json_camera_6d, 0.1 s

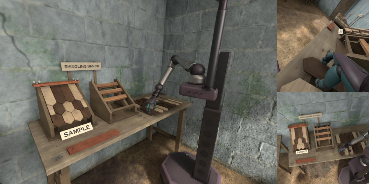R 124 177 1260, -3 97 24, -71 15 -69, 56, tips 15 11 124, 24 81 126, 6 82 125, -10 41 66, -21 39 59. Base. Camera 1264, 4 -97 -25
{"arm": {"position": [0.124, 0.177, 1.260], "rotation": [0.701, 0.198, -0.685, -0.712, 0.148, -0.687], "gripper": 0.056, "thumb": [0.015, 0.011, 0.124], "index": [0.024, 0.081, 0.126], "middle": [0.006, 0.082, 0.125], "ring": [-0.010, 0.041, 0.066], "little": [-0.021, 0.039, 0.059]}, "base": [0.000, 0.000, 0.000]}

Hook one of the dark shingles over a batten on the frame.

{"arm": {"position": [0.124, 0.178, 1.260], "rotation": [0.701, 0.198, -0.685, -0.712, 0.148, -0.686], "gripper": 0.041, "thumb": [0.015, 0.010, 0.124], "index": [0.023, 0.084, 0.126], "middle": [0.006, 0.077, 0.125], "ring": [-0.010, 0.040, 0.065], "little": [-0.021, 0.039, 0.059]}, "base": [0.000, 0.000, 0.000]}
